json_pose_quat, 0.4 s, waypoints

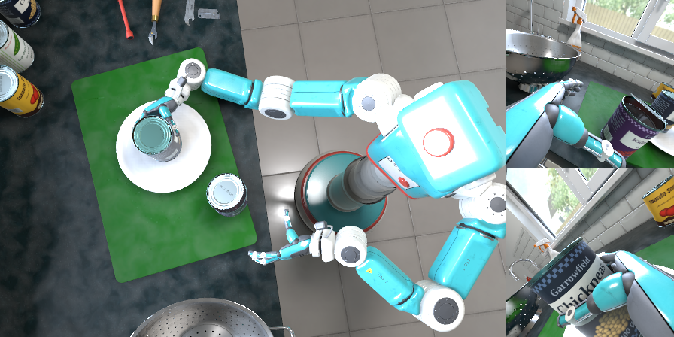R 422 -417 104, 63 77 11, 77 -63 3, 63, tips 9 -14 79, 13 74 80, 2 71 81, -9 70 80, -19 71 66. L 390 -112 135, 10 -95 -31, -99 -11 0, 63, tips 10 22 73, 13 -84 73, 2 -84 74, -8 -84 71, -20 -81 57. Camera 427 -112 1010, -12 -12 -99, -73 69 0
{"right": {"position": [0.422, -0.417, 0.104], "rotation": [0.309, -0.598, -0.296, -0.678], "gripper": 0.063, "thumb": [0.009, -0.014, 0.079], "index": [0.013, 0.074, 0.080], "middle": [0.002, 0.071, 0.081], "ring": [-0.009, 0.070, 0.080], "little": [-0.019, 0.071, 0.066]}, "left": {"position": [0.390, -0.112, 0.135], "rotation": [0.394, 0.602, -0.539, 0.438], "gripper": 0.063, "thumb": [0.010, 0.022, 0.073], "index": [0.013, -0.084, 0.073], "middle": [0.002, -0.084, 0.074], "ring": [-0.008, -0.084, 0.071], "little": [-0.020, -0.081, 0.057]}}

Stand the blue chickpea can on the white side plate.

{"right": {"position": [0.420, -0.418, 0.097], "gripper": 0.061, "thumb": [0.010, 0.009, 0.084], "index": [0.014, 0.064, 0.082], "middle": [0.003, 0.062, 0.082], "ring": [-0.007, 0.062, 0.082], "little": [-0.019, 0.067, 0.068]}, "left": {"position": [0.390, -0.112, 0.136], "middle": [0.002, -0.083, 0.074], "ring": [-0.008, -0.083, 0.072], "little": [-0.019, -0.081, 0.057]}}
